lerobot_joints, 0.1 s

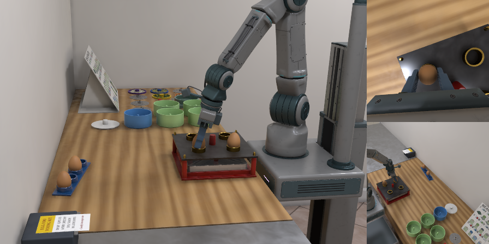R joints -44 2 -23 139 -17 29 50, 397 93 108, 25 -7 -97, -26 -97 0, 42. Torso joints 458. Base. Camera 672 1470 609, -15 -94 -30, -99 15 2
{"j1.pos": -43.5, "j2.pos": 1.6, "j3.pos": -22.8, "j4.pos": 138.5, "j5.pos": -17.0, "j6.pos": 28.8, "j7.pos": 49.7, "grip.pos": 38, "t1.pos": 458.2, "forward.pos": 0.0, "left.pos": 0.0, "turn_left.pos": 0.0}

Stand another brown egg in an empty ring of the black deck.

{"j1.pos": -43.5, "j2.pos": 1.6, "j3.pos": -22.8, "j4.pos": 138.5, "j5.pos": -17.0, "j6.pos": 28.7, "j7.pos": 49.7, "grip.pos": 47, "t1.pos": 458.2, "forward.pos": 0.0, "left.pos": 0.1, "turn_left.pos": 0.0}
